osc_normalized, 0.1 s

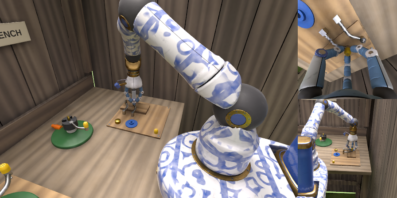R 440 -326 53, 0 0 -100, 35 -94 0, 20, tips 0 -18 146, 15 8 147, -15 9 147. Base. Camera 189 354 506, 21 -83 -52, -97 -26 3

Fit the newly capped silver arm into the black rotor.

[0.000, 0.000, 0.000, 0.000, 0.000, 0.000, 0.84, 0.000, 0.014, 0.000, -0.013, -0.006, 0.000, 0.012, -0.013, 0.000, 0.000, 0.000, 0.000]
